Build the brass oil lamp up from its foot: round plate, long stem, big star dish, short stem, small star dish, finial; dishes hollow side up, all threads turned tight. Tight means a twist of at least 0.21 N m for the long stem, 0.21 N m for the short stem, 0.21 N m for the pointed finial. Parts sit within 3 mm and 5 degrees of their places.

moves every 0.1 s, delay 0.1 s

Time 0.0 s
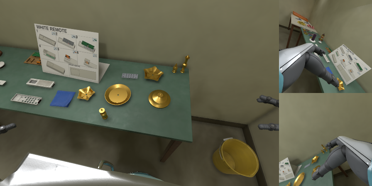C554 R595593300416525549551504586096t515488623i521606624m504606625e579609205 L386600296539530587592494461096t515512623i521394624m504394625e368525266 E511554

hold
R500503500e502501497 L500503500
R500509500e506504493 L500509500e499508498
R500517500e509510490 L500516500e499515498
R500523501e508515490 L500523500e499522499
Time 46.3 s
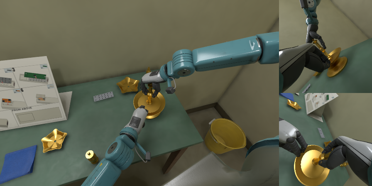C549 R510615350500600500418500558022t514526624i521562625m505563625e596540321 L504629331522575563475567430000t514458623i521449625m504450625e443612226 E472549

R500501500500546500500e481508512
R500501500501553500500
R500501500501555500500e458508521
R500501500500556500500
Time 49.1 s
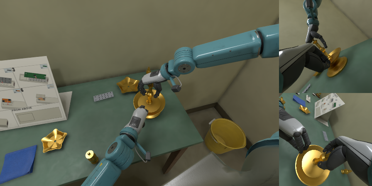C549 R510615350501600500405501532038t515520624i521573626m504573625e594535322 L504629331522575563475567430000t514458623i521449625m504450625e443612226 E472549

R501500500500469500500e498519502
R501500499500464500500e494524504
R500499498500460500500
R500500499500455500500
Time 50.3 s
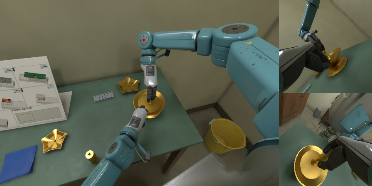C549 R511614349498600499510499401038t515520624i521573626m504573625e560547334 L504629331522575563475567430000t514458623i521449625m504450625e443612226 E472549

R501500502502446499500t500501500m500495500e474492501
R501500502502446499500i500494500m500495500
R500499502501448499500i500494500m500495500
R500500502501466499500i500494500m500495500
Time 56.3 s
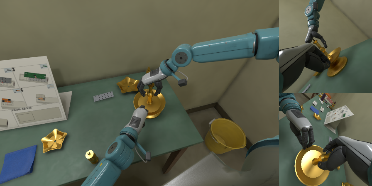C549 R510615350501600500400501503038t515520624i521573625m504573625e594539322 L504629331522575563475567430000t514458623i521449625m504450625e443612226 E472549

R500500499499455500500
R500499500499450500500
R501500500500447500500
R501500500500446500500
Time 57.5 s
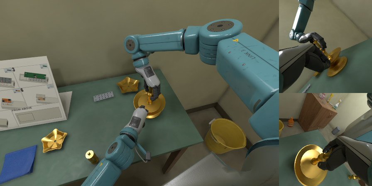C549 R511615350499600499561500421034t515520624i521570625m504569625e551545334 L504629331522575563475567430000t514458623i521449625m504450625e443612226 E472549

R500500501500462499500i500496500m500495500
R500500501500483500500i500496500m500495500
Ri500496500m500495500
Rt500499500i500501500m500495500
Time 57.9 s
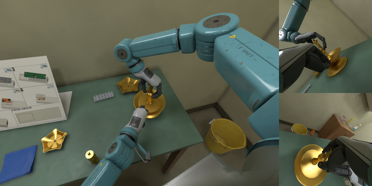C549 R511614350500600500589500455029t515520624i521565625m504563625e547542334 L504629331522575563475567430000t514458623i521449625m504450625e443612226 E472549

Rt501505499i500498499m500499499
Rt501515498i499492498m500497498
R500501500500510500500t502525494i499485495m501493496
R500501499500531500500t502520495i499487496m501493497
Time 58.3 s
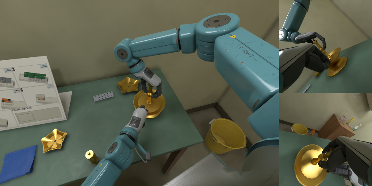C549 R511614350500600500588500453023t515524624i521564625m504562625e548542334 L504629331522575563475567430000t514458623i521449625m504449625e443612226 E472549

R500501498500547500500i499486496m501492497e508507500
R500501499500553500500t502521494
R500501498500553500500t503524493i499484495m500491497
R500501498500553500500t503527491i499483493m500490496e531504498
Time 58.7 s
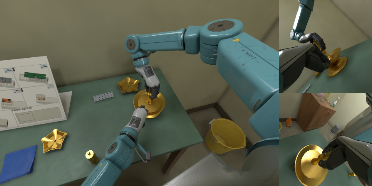C549 R511614350500600500540500408022t514525624i521562625m505561625e551545334 L504629331522575563475567430000t514458623i521449625m504449625e443612226 E472549

R500501498500553500500t504528490i499482493
R500501499500554500500t504529490
R500501499500554501500e547498491
R500501498500553501500
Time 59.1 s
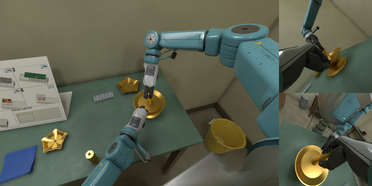C549 R510615350500600501463501407021t514524624i520562625m504560625e566547333 L504629331522575563475567430000t514458623i521449625m504449625e443612226 E472549

R500501498500553501500
R500501498500553501500e544493482
R500501498500551501500
R500501499500545500500e527488486
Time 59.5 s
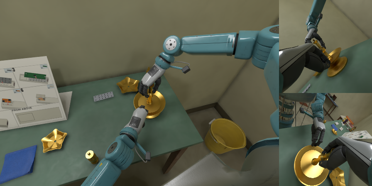C549 R510615350500600501408501460021t513525624i520562625m504561625e585545327 L504629331522575563475567430000t514458623i521449625m504449625e443612226 E472549

R500501498500540500500t507528490
R500501498500536500500
R500501498500532501500e509489494
R500501497500529501500
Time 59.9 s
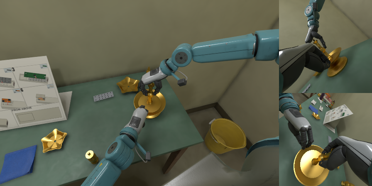C549 R510614350501600500401501517021t513525624i520562625m504561625e594540322 L504629331522575563475567430000t514458623i521449625m504449625e443612226 E472549

R500501497500529500500
R500501497500532500500
R499501497500535500500
R499501498500538500500t508528491e489506507
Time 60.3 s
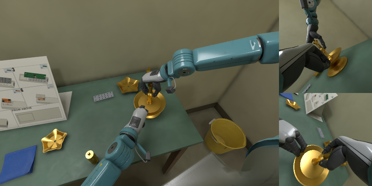C549 R510615350500600500419500559021t513525623i520562625m504562625e596539320 L504629331522575563475567430000t514458623i521449625m504449625e443612226 E472549

R499501498501544500500
R499501498501550500500
R499501498500553500500
R498500499500553500500e453506521
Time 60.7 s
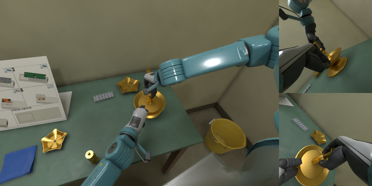C549 R510615351500600500474500597021t514526624i520563625m504561625e589543325 L504629331522575563475567430000t514458623i521449625m504449625e443612226 E472549

R498500499500553499500
R499500499501553499500
R499500499501553499500e456513509
R499501499500553499500t505520494i500487495m500493497e458505507
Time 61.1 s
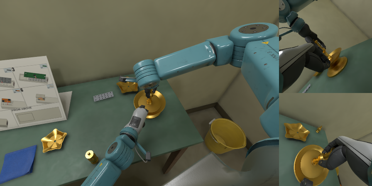C549 R511615351500600500550500587021t515525624i520563625m504561625e570546332 L504629331522574563475567430000t514458623i521449625m504449625e443612226 E472549

R499501499500554500500t501506499i500496499m500498499e463503504
R499500499500549500500t499499500i500501500m500501500
R499500499500529499500t500499500m500501500
R498500500500505499500t501498500i499501500m500501500
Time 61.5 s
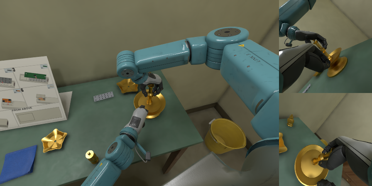C549 R511615351499600500595501532025t514524624i521565625m503563625e556550334 L504629331522574563475567430000t514458623i521449625m504449625e443612226 E472549

R498500500500477500500t501498500i499502500m500502500
R498500500500457500500t500494500i500506500m501508500e520488500
R498500500500448500500t500496500i501507499m501510499
R499500500500446500500t500498500
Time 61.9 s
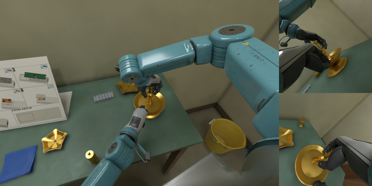C549 R510615351500600500576500566034t514520624i520570625m504569626e559548334 L504629331522574563475567430000t514458623i521449625m504449625e443612226 E472549

R500500500500446500500t501501501i500502500m500503500e540487493
R500500499500447500500m500499500
R499500499500447500500
R499500499500447500500m500499500e545492482
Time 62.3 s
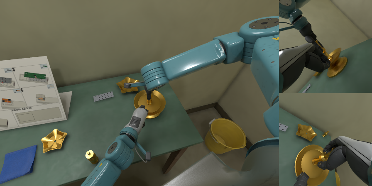C549 R510615350500600500506500600038t515520625i521573625m504573625e575543331 L504629331522574563475567430000t514458623i521449625m504449625e443612226 E472549

R500500499499447500500
R501500499499449500500
R501501500500454500500e523492486
R501501500499460501500
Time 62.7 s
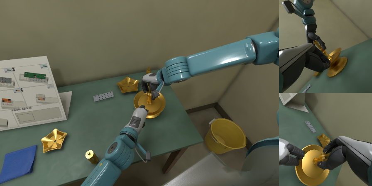C549 R510615349501600500435501576037t515521625i521573625m504573625e592540323 L504629331522574563475567430000t514458623i521449625m504449625e443612226 E472549

R500500500499464501500
R500500501500469500500
R500499502500472500500
R500500501500473500500e498504502
